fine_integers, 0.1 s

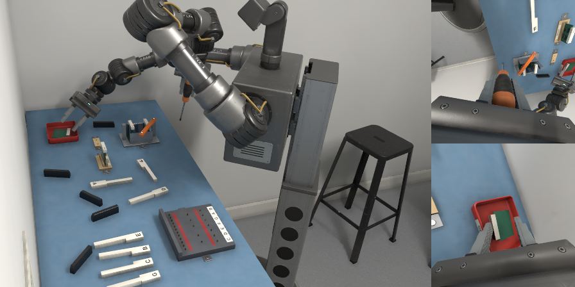R 776 -2 48, 39 66 -64, 64 30 71, 45. L 317 -13 268, 21 -23 -95, 96 22 16, 29. Base. Camera -78 1337 892, 17 -85 -50, -96 -25 9
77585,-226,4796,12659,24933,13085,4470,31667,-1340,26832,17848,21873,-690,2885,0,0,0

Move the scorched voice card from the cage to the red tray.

76084,-745,8216,12836,25371,12730,3467,31653,-1341,26865,17845,21869,-690,20,2,0,-4
